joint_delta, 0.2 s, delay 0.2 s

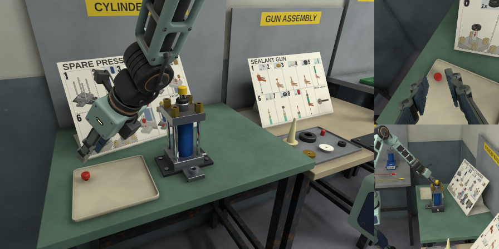R joints -70 49 -33 106 134 16 69, 519 447 106, 53 39 -75, 59 -81 0, 34. Torso joints 388. Base. Camera -9 458 400, 80 -40 -44, -45 -89 -1

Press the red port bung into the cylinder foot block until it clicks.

R455568471468592480518500 B500500500
